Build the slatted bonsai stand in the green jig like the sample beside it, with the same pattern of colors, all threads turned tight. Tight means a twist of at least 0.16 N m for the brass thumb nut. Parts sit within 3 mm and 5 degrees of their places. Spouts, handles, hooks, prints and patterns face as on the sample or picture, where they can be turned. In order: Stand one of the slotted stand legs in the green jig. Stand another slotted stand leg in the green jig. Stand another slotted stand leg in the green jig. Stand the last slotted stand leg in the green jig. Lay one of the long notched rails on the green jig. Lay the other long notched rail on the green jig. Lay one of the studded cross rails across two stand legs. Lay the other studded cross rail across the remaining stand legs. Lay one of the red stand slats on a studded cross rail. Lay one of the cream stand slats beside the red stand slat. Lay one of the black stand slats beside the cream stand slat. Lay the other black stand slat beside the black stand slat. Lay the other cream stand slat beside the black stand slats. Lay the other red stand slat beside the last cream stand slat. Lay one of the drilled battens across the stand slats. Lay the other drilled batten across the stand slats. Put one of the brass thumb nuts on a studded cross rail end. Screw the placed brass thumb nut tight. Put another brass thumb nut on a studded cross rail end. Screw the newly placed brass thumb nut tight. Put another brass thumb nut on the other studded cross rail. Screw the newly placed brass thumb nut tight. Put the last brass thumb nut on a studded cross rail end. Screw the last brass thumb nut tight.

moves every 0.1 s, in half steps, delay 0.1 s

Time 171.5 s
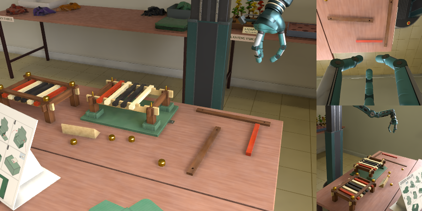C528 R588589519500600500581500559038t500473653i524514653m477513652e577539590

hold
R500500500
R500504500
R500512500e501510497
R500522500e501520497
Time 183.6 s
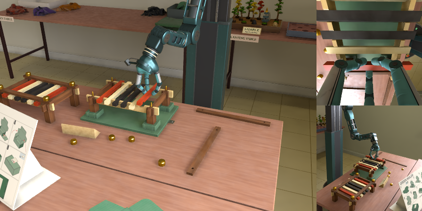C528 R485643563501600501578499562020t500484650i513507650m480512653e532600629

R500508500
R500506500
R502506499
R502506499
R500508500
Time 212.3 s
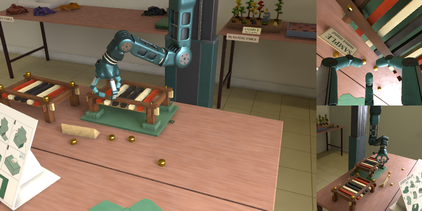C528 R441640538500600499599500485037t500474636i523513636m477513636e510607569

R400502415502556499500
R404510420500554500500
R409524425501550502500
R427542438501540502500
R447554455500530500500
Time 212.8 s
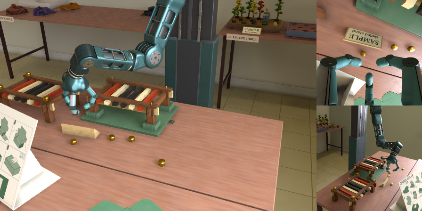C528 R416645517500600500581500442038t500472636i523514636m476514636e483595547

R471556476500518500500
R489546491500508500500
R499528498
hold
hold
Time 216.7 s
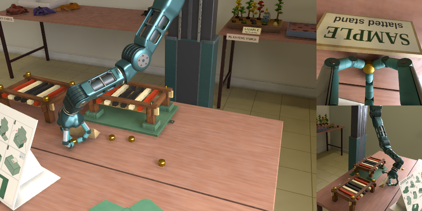C528 R412676514500600500575500434021t500480635i516509635m484509635e475597541

R500496500
R500486500e500488500
R500474500e497472499
R500460500e497460499
R500450500e501458502
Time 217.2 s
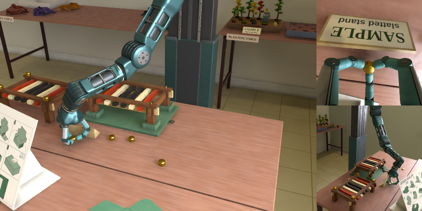C528 R412671513500600500575500434021t500480635i516509635m484509635e475592541

R500444500e503460503
R501452502e503460501
R501456502e500458500
R500458500e499456498
R499458498e497456499
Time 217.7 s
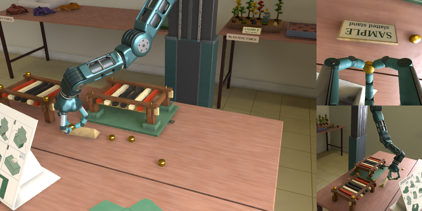C528 R412658514500600500575500434021t500480635i516509635m484509635e476583541

R500456500e499458498
R500456500e500458500
R500460500e500458500
R500460500e497458499
R500460500e497458499
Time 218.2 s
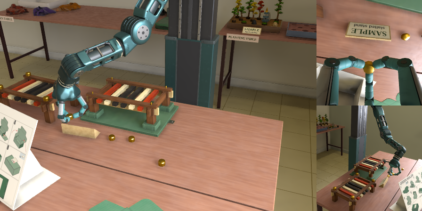C528 R412646514500600500575500434021t500480635i516509635m484509635e476569541

R500466500e497456497
R500480500e497464497
hold
hold
hold
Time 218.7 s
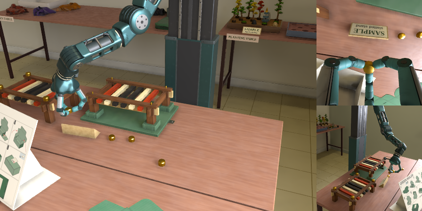C528 R412641514499600500575500434021t500480635i516509635m484509635e475562541

R502498499
hold
R500496500
R500486500
R500482500
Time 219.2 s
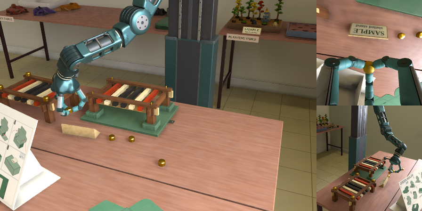C528 R412640513499600500575500434021t500480635i516509635m484509635e476563541

R503488501
hold
R500498500t500503499i494495496m506495496
hold
Ri494495496m506495496
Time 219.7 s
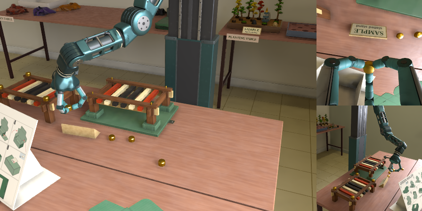C528 R413639514499600500575500434021t500480635i516509635m484509635e476563541

Ri494495496m506495496
Ri494495496m506495496 B495500500
Ri494495496m506495496 B484500500
Ri494495496m506495496 B470500500
Ri494495496m506495496 B458500500
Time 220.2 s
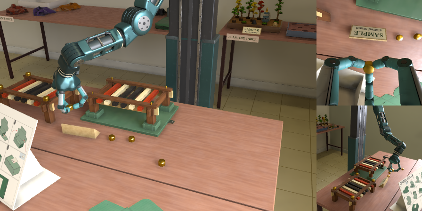C528 R414639518500600500575500434021t500479636i516509635m484509635e479563548

Ri494495496m506495496 B448500500
Ri494495496m506495496 B441500500
Ri494495496m506495496 B439500500
Ri494495496m506495496 B441500500
Ri494495496m506495496 B446500500
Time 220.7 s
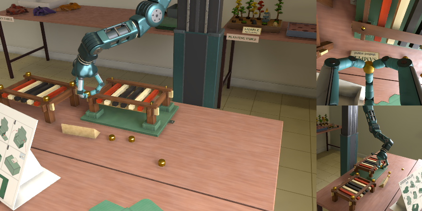C528 R425638546499600500575500434021t500479636i516509635m484509635e488563570

Ri494495496m506495496 B454500500
Ri494495496m506495496 B465500500
Ri494495496m506495496 B478500500
Ri494495496m505495496
Ri494495496m505495496
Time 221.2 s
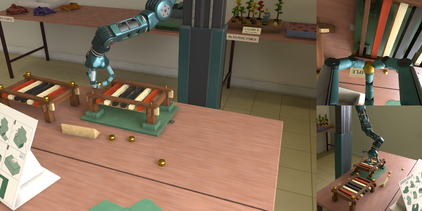C528 R432638565499600499575500434022t500479636i516509635m484509635e496563591

Ri494494496m505495496
Ri494494496m505495496
Ri495494496m505494496
Ri495494496m505494496
Ri495494496m505494496
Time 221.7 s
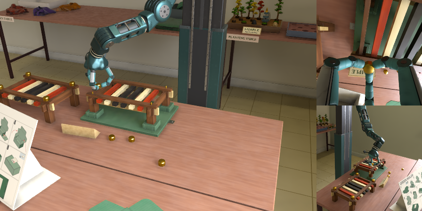C528 R432639563500600500575500434021t500479636i516509636m484509635e496563591

Ri495494496m505494496
Ri495494496m505494496
Ri495494495m505494496
R502500506500498500500i495494495m505494496
R505498528500490500500i495494496m505494496
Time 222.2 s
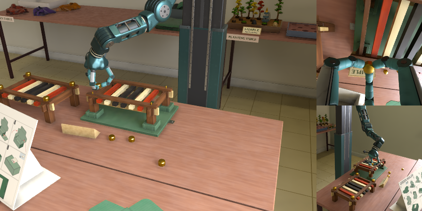C528 R432639564499600500576500435021t500479636i516509635m484509635e496564592

R511498553500482500500i495494496m505494496
R518500580500472500500i495494496m505494496
R521500601500462500500t500504498i495494496m505494496
R524500610500460500500i495494496m505494496
R522502604500462500500i495494496m505494496
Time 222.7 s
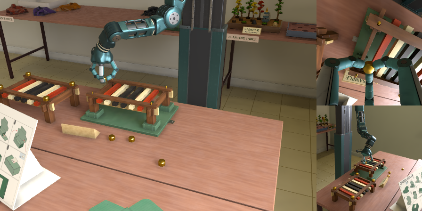C528 R436639583500600500589500455021t500480636i516509635m484509635e507574606

R518506591500466500500i495494496m505494496
R514510573500472500500i495494496m505494496
R510516549502480499500i495494496m505494496
R507518527503490501500i495494496m505494496
R501512510i495494496m505494496
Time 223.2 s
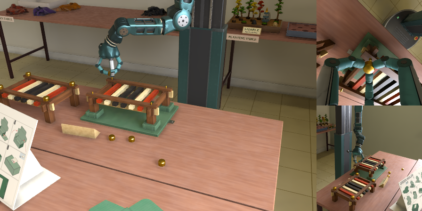C528 R440642603500600500598500479021t500480636i516509635m484509635e520579619

Ri495494496m505494496
Ri495494496m505494496
R502500499500498500500i495494496m505494496
Ri495494496m505494496
Ri495494496m505494496
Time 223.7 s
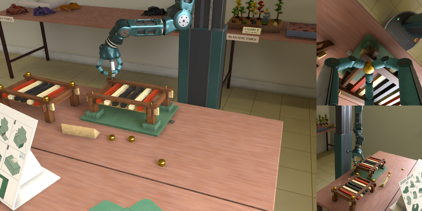C528 R440643604500600500598500480021t500480636i516509635m484509635e521579619

Ri495494496m505494496
R502502499i495494496m505494496
R504504499i495494496m505494496
R504506499i495494496m505494496
R500506500i495494496m505494496
R500506500i495494496m505494496
R500506500i495494496m505494496
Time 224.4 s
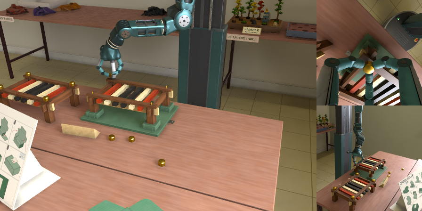C528 R441644603500600500598500480021t500480636i516509635m484509635e521579619

R500508500i495494496m505494496
R500508500i495494496m505494496
R500506500i495494496m505494496
R500506500i495494496m505494496
Ri495494496m505494496
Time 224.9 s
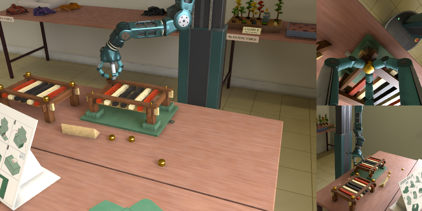C528 R441646603500600500598500480021t500480636i516509635m484509635e521579619

Ri495494496m505494496
Ri495494496m505494496
Ri495494496m505494496
R500502500499510498500i495494496m505494496
R502502499499546498500i495494496m505494496
R502502499500582500500i495494496m504494496
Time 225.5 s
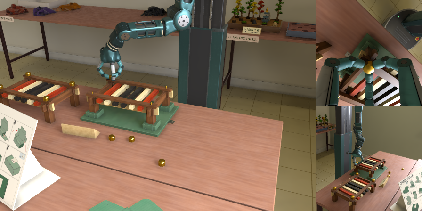C528 R441646603500600499594500466021t500480635i516509635m484509635e519579618

R500502500502600499500i496494496m504494496
R500502500502606499500i496494496m505494496
R500500500500610500500i496494496m505494496
R500500500500612500500i496494496m505494496
R500500500499610498500i496494496m505494496
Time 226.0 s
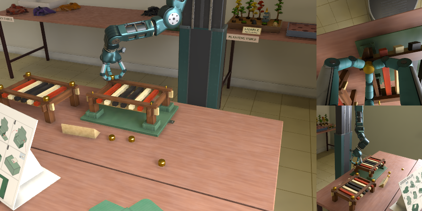C528 R441646603499600500523500403021t500480635i516509635m484509635e505574611

R500500500499610498500t500504498i496494496m505494496
R500500500501610497500i496494496m505494496
R501500502502610499500i496494496m505494496
R501500502500608500500i496494497m505494497
R501500502499608498500i496494497m505494497
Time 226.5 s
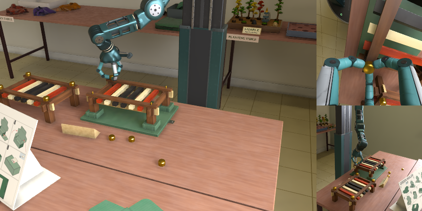C528 R440646603499600500436500423021t500480635i516509635m484509635e489565608

R501500502499608498500i496494496m505494496
R500500500500608500500i496494496m505494496
R500500500500610500500i496494496m505493496
R502500499500610500500i496494496m505493496
R502500499500610500500i496494496m505493496
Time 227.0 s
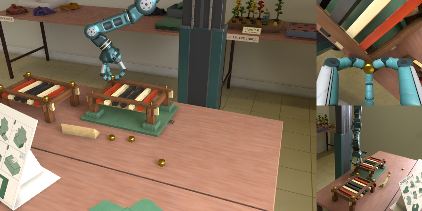C528 R440646604500600501403500525022t500480635i516509635m484509635e483562616

R502500499498610501500i496494496m505493496
R500500500498610501500i496494497m505493497
R502500499500610500500i496494497m505493496
R502500499501608502500i496494497m504493496
R502500499501608502500i496494496m504493496
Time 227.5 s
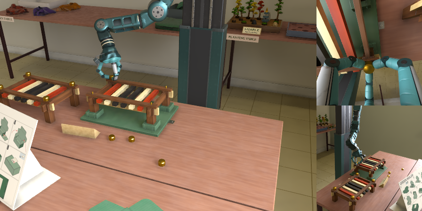C528 R440646604501600500462500593021t500480635i516509635m484509635e495570622

R502500499500610500500i496494496m504493496
R500500500500610500500i496494496m504493496
R500500500503610501500i496494497m504493496
R500500500503608501500i496494497m504493496
R500500500501602502500i496494497m504493496
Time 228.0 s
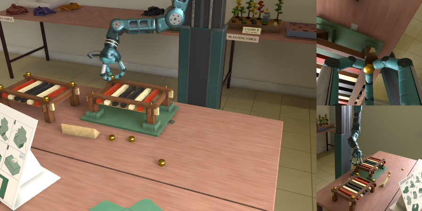C528 R441646604502600500560499580021t500480635i516509635m484509635e514578622

R500500500503594501500i496494496m504493496
R500500500503572503500i496494496m504493496
R500500500503536503500i496494496m504493496
Ri496494497m504493496
Ri496494497m504493496
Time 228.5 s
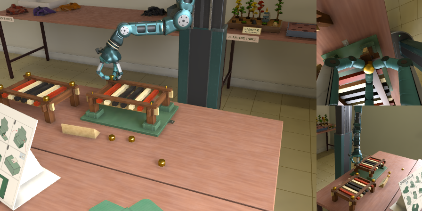C528 R441646603500600500595500530021t500480635i516509635m484509635e522579621

Ri496494496m504493496
Rt500502499i498496498m502496498
R500500500500496500500t500501500i500499500m500499500
R500500500500494500500t500499500i501500500m499500500
R500500500500494500500t500498500i501501500m499501500
R500500500500478500500t500497500i502501500m498501500
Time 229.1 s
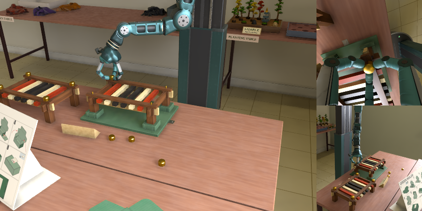C528 R441646603500600500594500534024t500478636i517510636m483510636e522579621

R500500500500446500500t500497500i502501500m498501500
R500500500500420500500t500496500i505503500m495503500
R498500501500404500500
R498500501500396500500t500498501i503502501m496502501
R496498501498394501500
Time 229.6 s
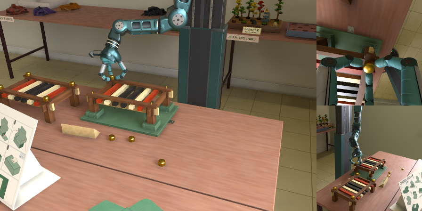C528 R441647603500600501547499588035t500474636i522513636m478513636e514578622

R498498501498392501500
R498500501500392500500
R500500500500394500500
R500500500499394498500
R500498500501392497500
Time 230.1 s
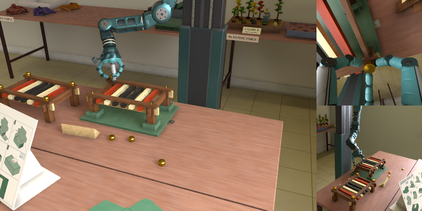C528 R441647604499600500459500591036t500473637i523513637m477513637e499572622

R499498498500394500500
R499500498500394500500
R500500500500394500500
R499498498500394500500
R499498498500394500500
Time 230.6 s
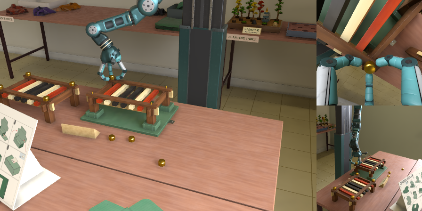C528 R441646604500600500400500505036t500473637i523513637m477513637e482561614

R499498498502394499500
R502500499502392499500
R502500499500394500500
R502500499500394500500
R502500499500394500500
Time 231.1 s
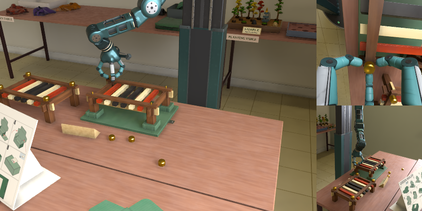C528 R440646604500600499434500425036t500473637i523513637m477513637e486563609

R502500499500394500500
R500500500501394502500
R500500500501394502500
R503500501500394500500
R503500501500394500500
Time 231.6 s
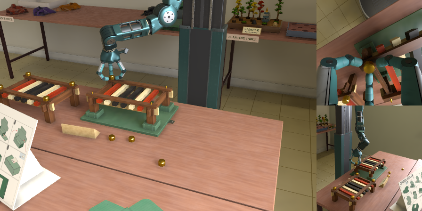C528 R440646603500600500528500404036t500473637i523513637m477513637e503573610

R503500501500394500500
R502500499500392500500
R500500500499394503500
R501500502499402503500
R501500502500408500500
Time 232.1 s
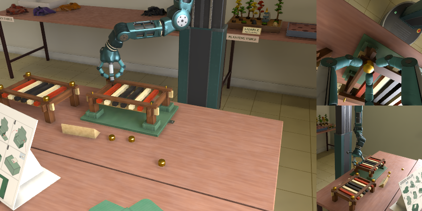C528 R441646603501600500596499472036t500473637i523513637m477513637e519579617

R498500501501434502500
R496500501499470503500
hold
hold
hold
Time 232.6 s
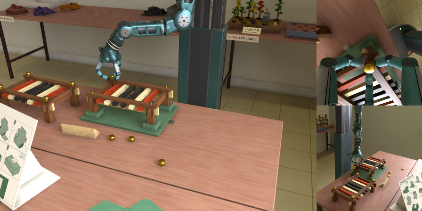C528 R440646603500600500599500510036t500473637i523513637m477513637e522579620

hold
hold
R503500501
hold
R502500499
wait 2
R500500500500502500500t500505500i497498500m503498500
R500500500500506500500t500511500i492495500m508495500
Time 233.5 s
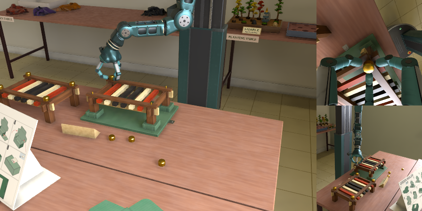C528 R441646604500600500600500509035t500474637i522513637m478513637e522579620

R500500500500506500500t500502499i499499499m501499499
R500500500502512499500t500502498i497498498m503498498
R503500501502540499500t500503497i496498496m504498496
R502500499500572500500t500506497i493496496m507496496
R500500500500592500500
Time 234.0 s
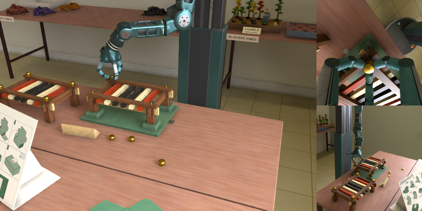C528 R441646604500600500598500478022t500480635i516509634m483510634e521579619

R499500498500600500500t500505498
R499500498500606500500m505497498
R500500500500608500500
R500500500500608500500
R500500500500606500500
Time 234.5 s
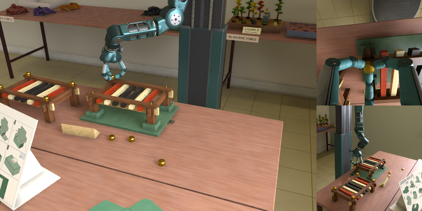C528 R441646604500600499536500407022t500481635i516509634m484509635e507575612

R500500500502606499500
R500500500501606497500
R500500500499606498500
R500500500500608500500
R500500500500606500500
